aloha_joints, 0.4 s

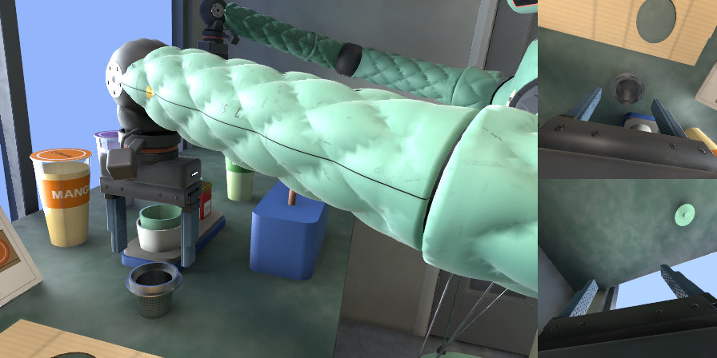R joints 100 21 -83 69 94 -102 48, 939 -61 254, 0 0 -100, 0 100 0, 110. L joints -36 88 42 111 90 -96 -63, 583 660 92, 0 0 -100, 99 14 0, 87. Torso joints 478. Camera 285 1015 327, 36 -89 -29, -92 -40 6
[-0.627, 1.528, 0.732, 1.934, 1.566, -1.677, -1.092, 0.79, 1.737, 0.372, -1.451, 1.201, 1.648, -1.788, 0.846, 1.00, 0.478]

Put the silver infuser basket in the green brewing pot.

[-0.642, 1.519, 0.701, 1.943, 1.538, -1.633, -1.098, 0.79, 1.737, 0.372, -1.451, 1.201, 1.648, -1.788, 0.846, 1.00, 0.478]
